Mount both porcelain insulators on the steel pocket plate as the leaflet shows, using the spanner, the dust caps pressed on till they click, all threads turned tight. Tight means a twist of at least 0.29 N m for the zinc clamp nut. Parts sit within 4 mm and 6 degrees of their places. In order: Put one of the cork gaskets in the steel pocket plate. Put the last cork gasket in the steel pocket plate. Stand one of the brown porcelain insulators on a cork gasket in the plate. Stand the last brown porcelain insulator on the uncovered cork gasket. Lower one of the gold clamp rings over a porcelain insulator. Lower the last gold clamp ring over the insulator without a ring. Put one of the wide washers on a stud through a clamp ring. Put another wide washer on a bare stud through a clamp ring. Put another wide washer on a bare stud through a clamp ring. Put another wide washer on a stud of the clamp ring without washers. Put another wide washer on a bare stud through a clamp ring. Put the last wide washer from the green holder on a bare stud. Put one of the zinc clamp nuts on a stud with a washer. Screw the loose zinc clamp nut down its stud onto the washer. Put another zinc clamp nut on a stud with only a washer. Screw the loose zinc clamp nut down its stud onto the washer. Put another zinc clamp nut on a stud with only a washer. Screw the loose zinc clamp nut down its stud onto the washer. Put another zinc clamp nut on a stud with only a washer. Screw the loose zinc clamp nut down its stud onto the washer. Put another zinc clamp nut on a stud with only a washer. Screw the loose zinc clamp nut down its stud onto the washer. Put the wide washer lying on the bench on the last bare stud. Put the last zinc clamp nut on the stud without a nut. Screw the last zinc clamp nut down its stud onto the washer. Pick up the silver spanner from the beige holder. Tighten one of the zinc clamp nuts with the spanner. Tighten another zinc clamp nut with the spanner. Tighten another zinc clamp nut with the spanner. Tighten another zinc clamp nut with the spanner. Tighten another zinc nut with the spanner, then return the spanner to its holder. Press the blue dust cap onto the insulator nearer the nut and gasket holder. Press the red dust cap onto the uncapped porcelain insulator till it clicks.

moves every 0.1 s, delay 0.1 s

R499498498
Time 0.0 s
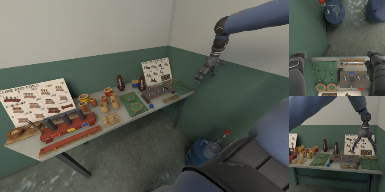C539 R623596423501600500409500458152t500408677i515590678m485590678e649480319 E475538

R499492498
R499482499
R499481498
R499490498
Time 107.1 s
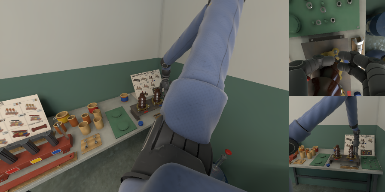C533 R547634452501600500537500407006t500483659i515512661m485512661e577471372 E432532

R500500499
R500503500
R501504501
R501504501
R500504500
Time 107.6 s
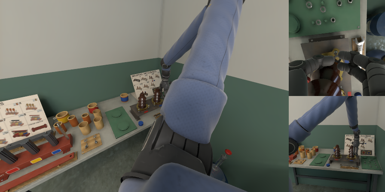C533 R548636453501600500537500407006t500483659i515512661m485512661e577473373 E432532

R500504500
R500503500
R500503500
R500504500
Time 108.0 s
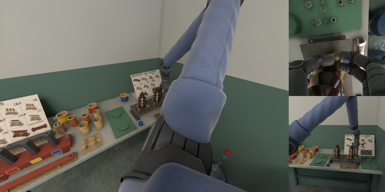C533 R547638454501600500537500407006t500483659i515512661m485512661e577474375 E432532

R501504499
R501504499
R500504499
R500504499
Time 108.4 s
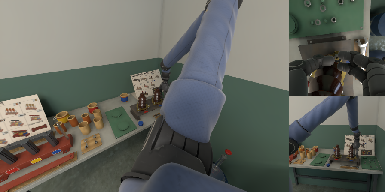C533 R548640454500600500537500407006t500483659i515512661m485512661e577476376 E432532

R500504499
R501504499
R501504499
R501503499
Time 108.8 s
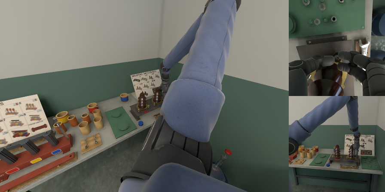C533 R548643454501600500537500407006t500483659i515512661m485512661e578477377 E432532

R501501499
hold
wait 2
Rt500501498i500501499m500501499
Rt500496499i500507499m500507499
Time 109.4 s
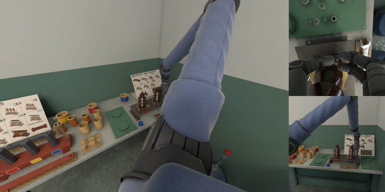C533 R548644454501600500537500407007t500483659i515512660m485512660e578478378 E432532

Rt500493501i500510500m500510500
Rt500494500i500509500m500510500
Rm500505500
Rm500502500
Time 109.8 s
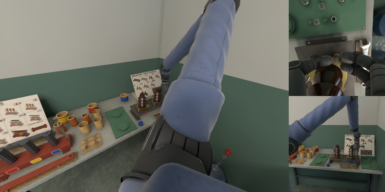C533 R548644454501600500537500407023t500477659i515521660m485522660e577478378 E432532

hold
R500498499
R500495499
R504491500
R519489506
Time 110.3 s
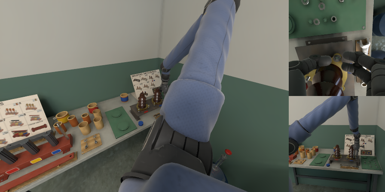C533 R548642454501600500537500407023t500476658i515522660m485522660e578477377 E432532

R534490514
R540497523500499501500
R540506532500497501500
R530514540500494500500
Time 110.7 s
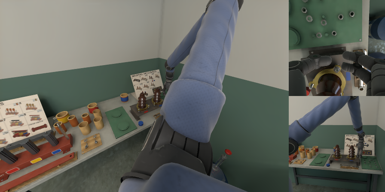C533 R562641463500600499538500407023t500476658i515522660m485522660e579480379 E432532

R519518546501491499500
R512520547501490499500
R509519545501491499500
R507515534502494500500
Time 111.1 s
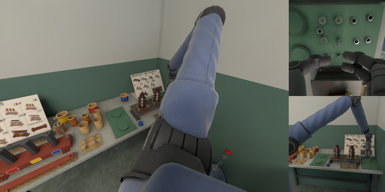C533 R571651485500600498551498414023t500476658i515522660m485522660e572494392 E432532

R504509521502496500500
R502502508
hold
hold
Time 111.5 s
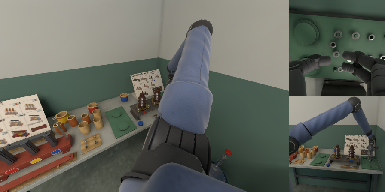C533 R572654491500600499554499416023t500476658i515522660m485522660e571499395 E432532

hold
R500503500
R500507500
R500510500
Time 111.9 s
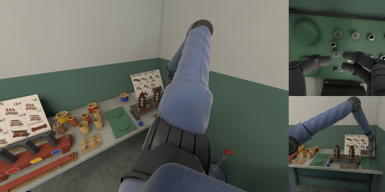C533 R572655491500600500554500416023t500476658i515522660m485522660e571500396 E432532

R500512500
R500509499
R500504499
R500500498
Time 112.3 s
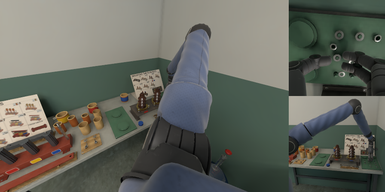C533 R572660491500600500554500416023t500476658i515522660m485522660e571503397 E432532

hold
hold
hold
R500499499500499500500t500505500i500496500m500496500
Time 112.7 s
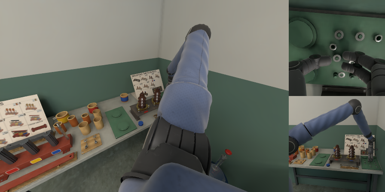C533 R572660491500600500554500416023t500476658i515522660m485522660e571503397 E432532

Rt500506500i500495500m500495500
Rm500495500
Rt500503500i500495500m500495500
Rt500502500i500495500m500495500
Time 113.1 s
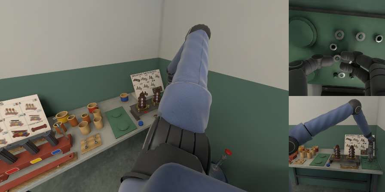C533 R572660491500600500555500416012t500482658i515517660m485517660e571503397 E432532

Rt500503500i500495500m500495500
Rt500503500i500495500m500495500
Rt500499500i500495500m500495500
Ri500498500m500495500
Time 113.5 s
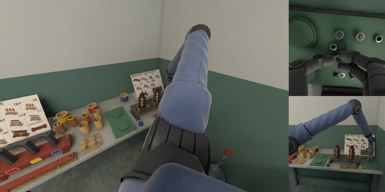C533 R572660491500600500555500416007t500483659i515513661m485511660e571503397 E432532

Rt500501499i500499499m500500499
Rt500505498i500499499m500500499
hold
Ri500497498m500499499
